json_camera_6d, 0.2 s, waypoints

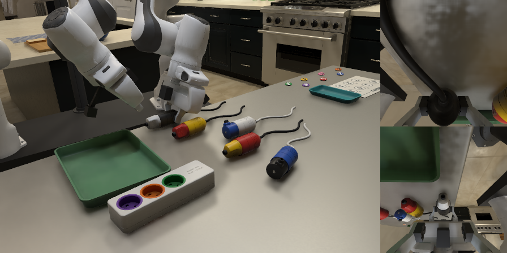R -154 -63 913, 50 63 60, -54 -32 78, 54. L -51 -32 996, -26 94 21, 54 32 -78, 41. Camera 400, -6 -91 -41
{"right": {"position": [-0.154, -0.063, 0.913], "rotation": [-0.678, 0.713, -0.179, -0.538, -0.315, 0.782], "gripper": 0.054}, "left": {"position": [-0.051, -0.032, 0.996], "rotation": [0.803, 0.088, 0.589, 0.537, 0.319, -0.781], "gripper": 0.041}}

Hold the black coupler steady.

{"right": {"position": [-0.154, -0.063, 0.913], "rotation": [-0.678, 0.713, -0.179, -0.538, -0.315, 0.782], "gripper": 0.054}, "left": {"position": [-0.051, -0.032, 0.995], "rotation": [0.804, 0.088, 0.588, 0.537, 0.319, -0.781], "gripper": 0.031}}
